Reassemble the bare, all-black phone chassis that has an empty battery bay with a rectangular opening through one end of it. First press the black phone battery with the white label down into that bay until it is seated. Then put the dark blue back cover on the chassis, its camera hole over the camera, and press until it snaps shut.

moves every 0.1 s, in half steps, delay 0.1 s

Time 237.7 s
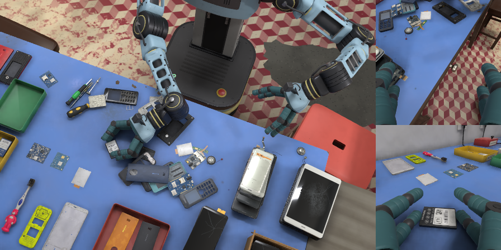C567 R461768347417525450448500586039t519473631i519528631m481533631r481467631e485759448 L574758373426564480480507598112t519566631i519434631m481434631r481566631e653757440

R499508503t500505500i500495500
Rt500505500i500495500
Rt500505500i500495500m500500501r500500501
R499506503t500505500i500495500
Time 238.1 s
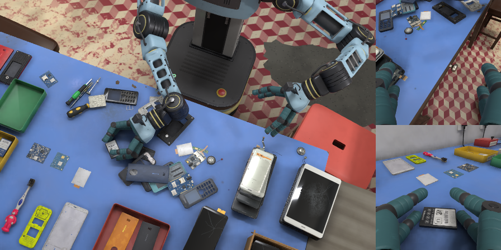C567 R461768347417524450448500585027t519479631i519523631m481534631r481467631e485759448 L574758373426564480480507598112t519566631i519434631m481434631r481566631e653757440

Rt500505500i500495500
Rt500505500i500495500
Rt500505500i500495500
Rt500505500i500495500r500499500
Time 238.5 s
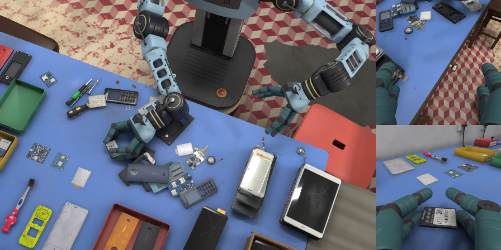C567 R461768347417524450448500585015t519485631i519517631m481534631r481467631e485759448 L574758373426564480480507598112t519566631i519434631m481434631r481566631e653757440

Rt500505500i500495500
Rt500505500i500495500
Rt500505500i500495500
Rt500504500i500495500
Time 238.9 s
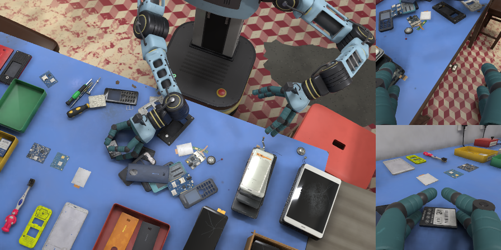C567 R461768347417524450448500585003t519492631i519511631m481534631r481467631e485759448 L574758373426564480480507598112t519566631i519434631m481434631r481566631e653757440

Ri500495500
Rt500501499i500497498m500496499r500503499
Ri500498498
hold
Rr500503500
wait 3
R497500504
R497492504
R499482503
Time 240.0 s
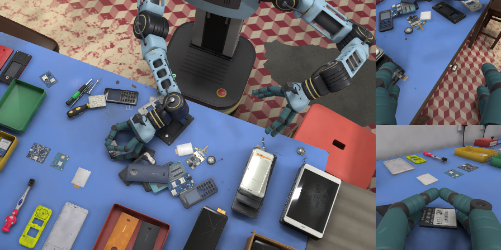C567 R461768347417525450448500585000t519494631i519508631m481534631r481467631e485759448 L574758373426564480480507598112t519566631i519434631m481434631r481566631e653757440

R499468503m500497500
R499454503
R497448504
R497460504
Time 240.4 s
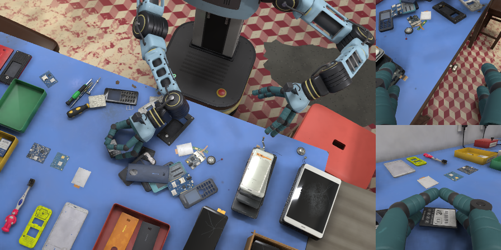C567 R461765347417525450448500585000t519494631i519508631m481534631r481468631e484758448 L574758373426564480480507598112t519566631i519434631m481434631r481566631e653757440

hold
hold
hold
hold
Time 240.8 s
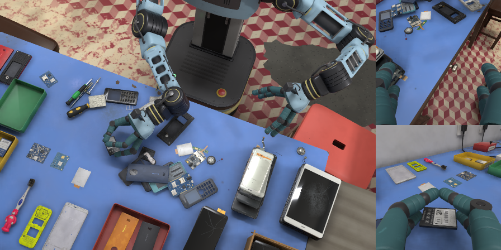C567 R461760347417525450448500586000t519494631i519508631m481534631r481468631e484756447 L574758373426564480480507598112t519566631i519434631m481434631r481566631e653757440

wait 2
R500498504
R498496505
hold
R498498505
hold
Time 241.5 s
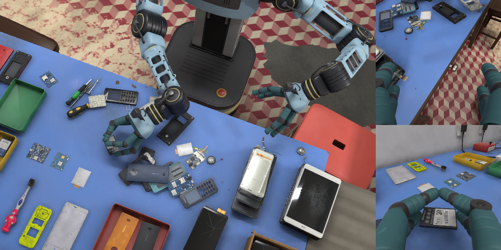C567 R461760347417525450448500586000t519494631i519508631m481534631r481468631e484756447 L574758373426564480480507598112t519566631i519434631m481434631r481566631e653757440

hold
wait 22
R508488507502490499500
R517476511504476500500
R525468516506464499500
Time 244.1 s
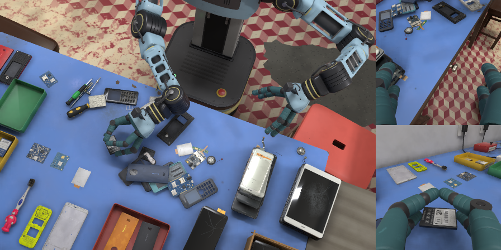C567 R462759347418526448446500584000t519494631i519508631m481534631r481468631e483757447 L574758373426564480480507598112t519566631i519434631m481434631r481566631e653757440

R531464520506456499500e437550527
R535466522506452499500
R536472521506448499500
R536480521506448499500
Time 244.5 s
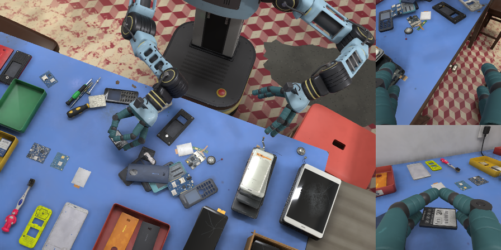C567 R467754349433528432428498570000t519494631i519508631m481534631r481468631e474765451 L574758373426564480480507598112t519566631i519434631m481434631r481566631e653757440

R537486519506448499500
R537488519506448499500
R537490519506448499500
R537494519507448501500
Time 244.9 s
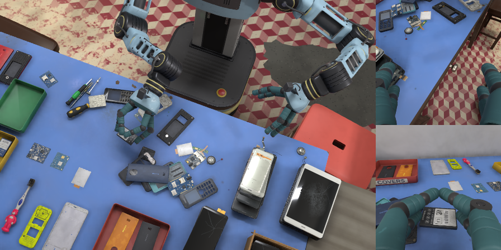C567 R474752352454532417412496547000t519494631i519508631m481534631r481468631e467771456 L574758373426564480480507598112t519566631i519434631m481434631r481566631e653757440

R535496520506448499500e458514527
R537496519506446499500
R537496519506446499500
R536496517508446498500
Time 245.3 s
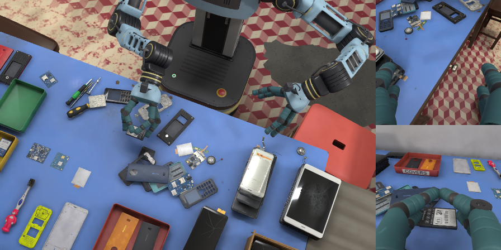C567 R480752354478535409402495521000t519494631i519508631m481534631r481468631e461774460 L574758373426564480480507598112t519566631i519434631m481434631r481566631e653757440

R536496517508448498500
R536496517508448498500
R536496517508448498500
R536496517507446496500e471486509
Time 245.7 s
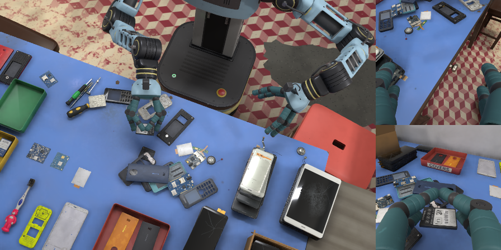C567 R486752357504539408400495494000t519494631i519508631m481534631r481468631e456774463 L574758373426564480480507598112t519566631i519434631m481434631r481566631e653757440

R536496517505446497500
R536496517505446497500
R536498517506446499500
R537500514508446498500
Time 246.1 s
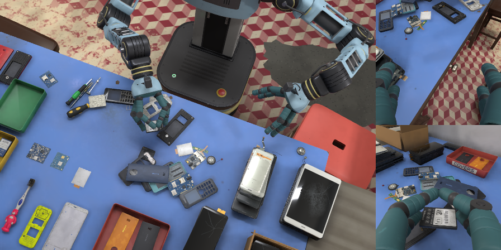C567 R493751359529542414406496466000t519494631i519508631m481534631r481468631e452772464 L574758373426564480480507598112t519566631i519434631m481434631r481566631e653757440

R537502514508448498500
R537504514507448496500
R537508514507448496500
R538514516507446496500
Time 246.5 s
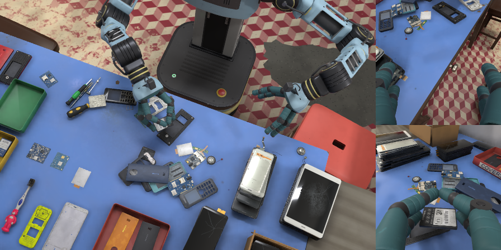C567 R499752361552545428419499441000t519494631i519508631m481534631r481468631e451770463 L574758373426564480480507598112t519566631i519434631m481434631r481566631e653757440

R537520514506448499500
R532522513506454499500
R526518511504464498500
R516512509504476498500
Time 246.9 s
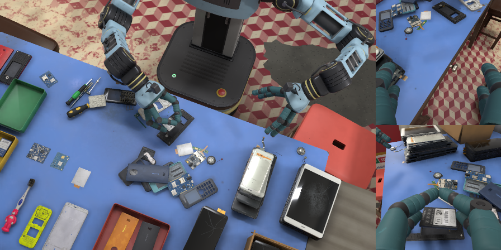C567 R505756364569547446438502422000t519494631i519508631m481534631r481468631e454767459 L574758373426564480480507598112t519566631i519434631m481434631r481566631e653757440

hold
hold
hold
hold
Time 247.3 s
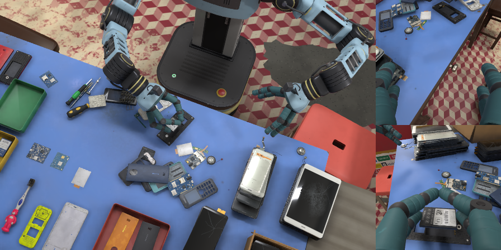C567 R507757364574547452444503417000t519494631i519508631m481534631r481468631e456766458 L574758373426564480480507598112t519566631i519434631m481434631r481566631e653757440

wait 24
R500514500498500501500
R500528500499500503500
R500540500500500504500
R498542501500500504500
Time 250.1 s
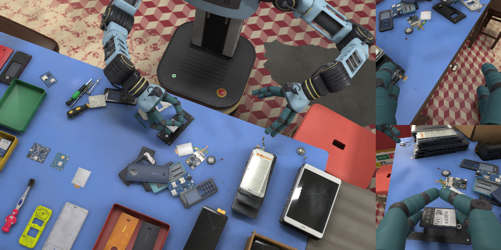C567 R507759364573548452444502417000t519494631i519508631m481534631r481468631e456767458 L574758373426564480480507598112t519566631i519434631m481434631r481566631e653757440

R498536501
R498526501
R498518501
R497512504
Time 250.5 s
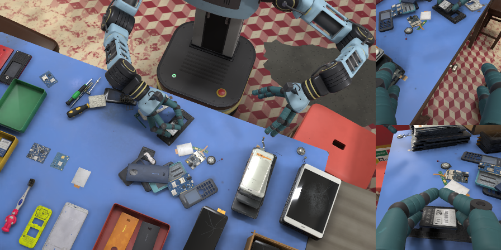C567 R507765364573549452444502417000t519494631i519508631m481534631r481468631e456769459 L574758373426564480480507598112t519566631i519434631m481434631r481566631e653757440

R499506503
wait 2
R500500500
R500500500496500497500
R499500503494500494500
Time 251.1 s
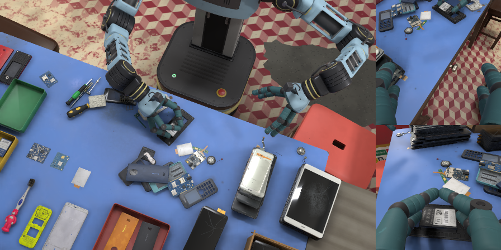C567 R507766364572549452444502417000t519494631i519508631m481534631r481468631e456770460 L574758373426564480480507598112t519566631i519434631m481434631r481566631e653757440

R497500504494500492500
R497500504493500490500
hold
hold
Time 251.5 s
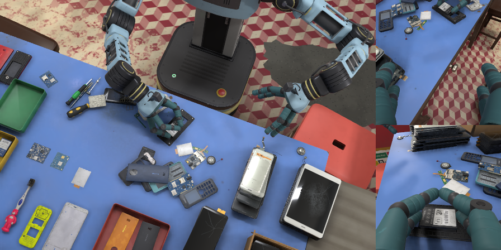C567 R507766364574545450444501417000t519494631i519508631m481534631r481468631e456772461 L574758373426564480480507598112t519566631i519434631m481434631r481566631e653757440

R499500503
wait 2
R499498503
R499496503t500496501i500503501m500498500r500502500
Rt500483502i500515502m500501500r500499500
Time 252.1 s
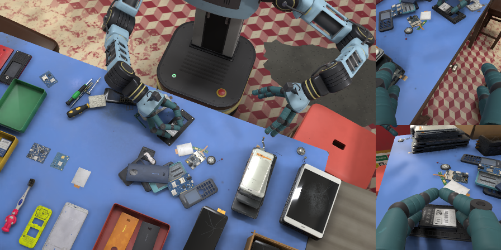C567 R507766364575543450444501417000t519494631i519508631m481534631r481468631e456773461 L574758373426564480480507598112t519566631i519434631m481434631r481566631e653757440

R499494503t500472501i500526501m500503500r500496500
Rt500474499i500526500m500504500r500495500
R499492503m500503500
R499488503
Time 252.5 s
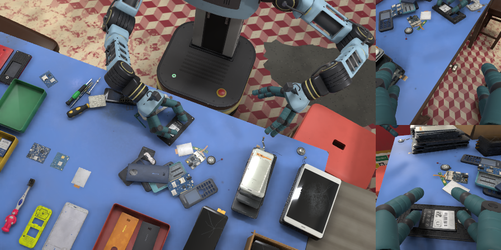C567 R507766364575543450444501417044t519469632i519529632m481536631r481465631e456773461 L574758373426564480480507598112t519566631i519434631m481434631r481566631e653757440

R499482503i500503499
R499484503
hold
hold
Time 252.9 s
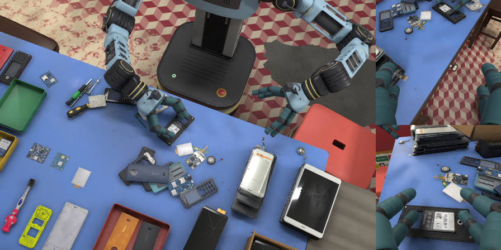C567 R507764364575543450444501417059t519462631i519537631m481537631r481463631e456772461 L574758373426564480480507598112t519566631i519434631m481434631r481566631e653757440

hold
hold
R500498500504502507500t500512500i500488500m500488500r500512500
R499498498510504515500
R500498496515506519500t500512500i500488500m500488500r500512500
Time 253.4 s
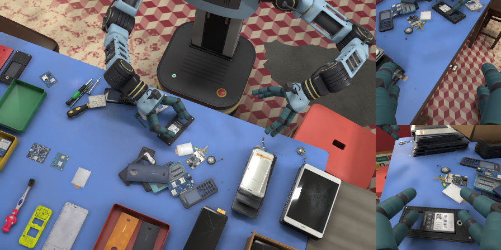C567 R507763364575544450444501417054t519465631i519535631m481535631r481465631e456771461 L574758373426564480480507598112t519566631i519434631m481434631r481566631e653757440

R499500494517506523500t500512500i500488500m500488500r500513500
R500500496517506523500t500512500i500488500m500488500r500513500
R500500496517506523500t500503500i500495499m500495499r500506499
R500500496516506521500t500513495i500479492m500479492r500521492
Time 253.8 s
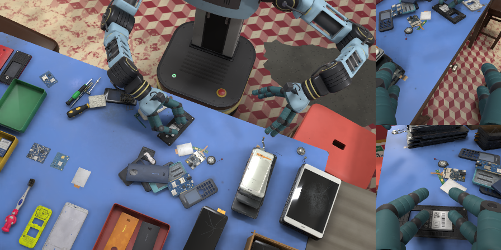C567 R507764363568556452442501419022t519482631i519520631m481520631r481481632e456766457 L574758373426564480480507598112t519566631i519434631m481434631r481566631e653757440

R500500496516506521500t500504499i500494498m500494498r500507498
R498500496513506520500t500514494i500480491m500480491r500520490
R499498498512506518500t500497502i500505503m500505503r500494503
R499498498511504517500t500504499i500494498m500493498r500507498
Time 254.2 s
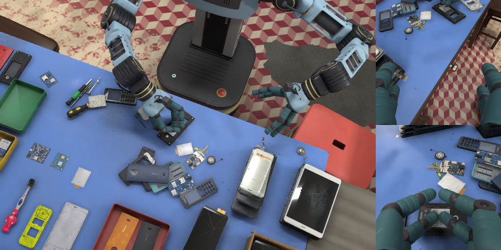C567 R507765362559567455439501421000t519491628i519506627m481507627r481494627e458760454 L574758373426564480480507598112t519566631i519434631m481434631r481566631e653757440

R499498498510504515500t500494503i500508504m500507503r500493503
R499498498508504511500t500496502m500505503r500494503
R500500500507504510500
R500504500
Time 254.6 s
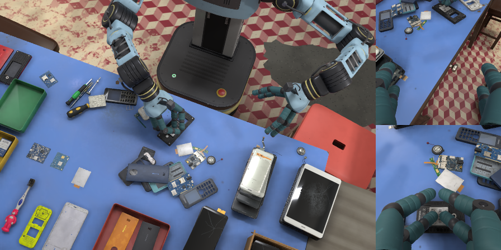C567 R507765361552574458437500422006t519488630i519510630m481510630r481490630e460756452 L574758373426564480480507598112t519566631i519434631m481434631r481566631e653757440

R499508503m500501500
R499510503501500502500
R499512503
R499512503
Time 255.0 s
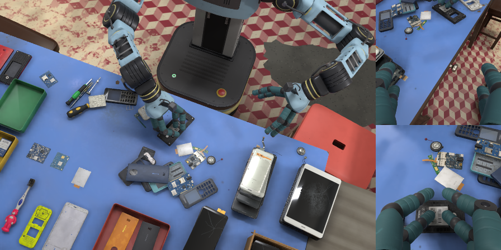C567 R507766361550576459436501423010t519487631i519513631m481513631r481487631e461755451 L574758373426564480480507598112t519566631i519434631m481434631r481566631e653757440

R499512503
hold
Rr500499500 L499500503
R498504501
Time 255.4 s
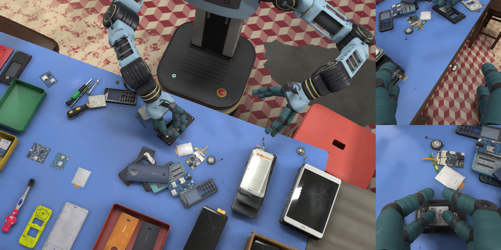C567 R507767361550576459436500423010t519487631i519513631m481513631r481488631e461755451 L574758373426564480480507598112t519566631i519434631m481434631r481566631e653757440

R498496501
R498488501m500501501r500498501
R498480501
R499480503
Rr500500499
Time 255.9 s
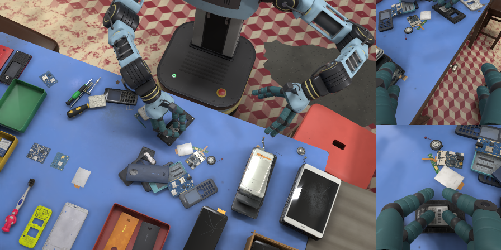C567 R507766361550577459436501423010t519487631i519513631m481513631r481487631e461755451 L574758373426564480480507598112t519566631i519434631m481434631r481566631e653757440

Rr500501500
hold
hold
R499492503t500488500i500513500m500512500r500488500 L499498503
R499484503t500476500i500524500m500524500r500475500
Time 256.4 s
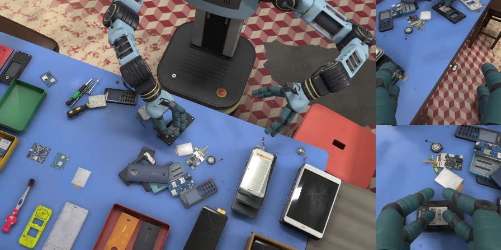C567 R507764361550577459436500423010t519487631i519513631m481514631r481487631e461754451 L574758373426564480480507598112t519566631i519434631m481434631r481566631e653757440

R500478504498500496500t500478500i500523500
R502474508495500496500
R503474510494500494500
R504474512494500492500
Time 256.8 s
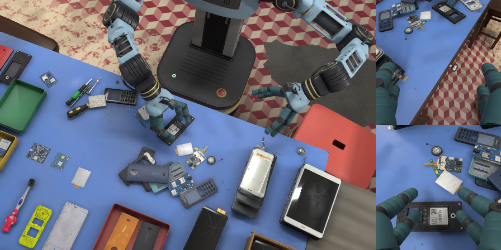C567 R507762361551576459436501423056t519463631i519536631m481535632r481465631e461753451 L574758373426564480480507598112t519566631i519434631m481434631r481566631e653757440

R504474512494500492500i500501500
R503476510494500492500m500501500
R502482508
hold
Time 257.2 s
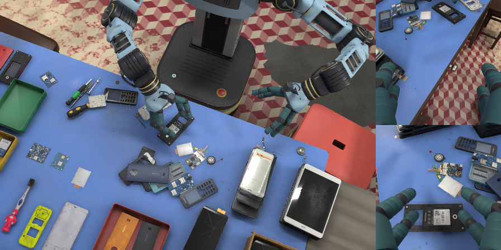C567 R508758363553572456436500423059t519462631i519538631m481537631r481463631e460754452 L574758373426564480480507598112t519566631i519434631m481434631r481566631e653757440

hold
hold
hold
R483484516501504502500e483494507 L475488491499500503500t500488500i500512500m500512500r500488500
R467470531504508503500e468490512 L454478477500498504500
